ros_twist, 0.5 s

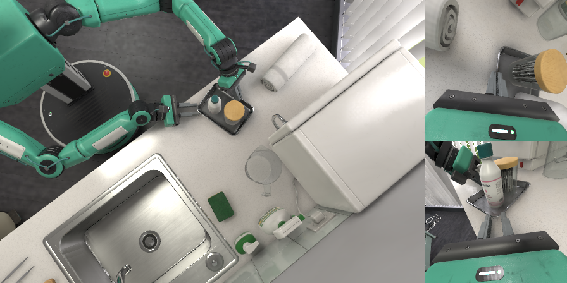R 582 427 23, 45 82 -35, 88 -48 0, 22. L 645 590 23, 60 -8 -80, 27 -92 30, 2. Camera 847 305 1162, -11 9 -99, 62 79 0

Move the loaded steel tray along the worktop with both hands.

right_twist: {linear: {x: 0.055, y: 0.051, z: -0.003}, angular: {x: -0.02, y: 0.00, z: 0.36}}
right_gripper: {position: 0.021}
left_twist: {linear: {x: -0.002, y: 0.063, z: 0.000}, angular: {x: -0.01, y: 0.00, z: 0.35}}
left_gripper: {position: 0.000}
